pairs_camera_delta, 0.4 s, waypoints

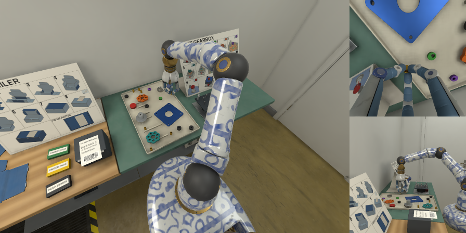R -22 -147 817, 0 60 80, -82 -45 34, 7, tips 0 -13 147, 7 4 147, -11 7 147. Base. Camera 613, 0 -60 -80

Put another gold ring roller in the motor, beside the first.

position x=+56 y=-8 z=-65 rotation rx=-0.2 ry=+9.8 rz=+13.0 grip=-7 thumb thumb_x=+0 thumb_y=+4 thumb_z=-2 index index_x=-3 index_y=-2 index_z=-2 middle middle_x=+4 middle_y=-3 middle_z=-2
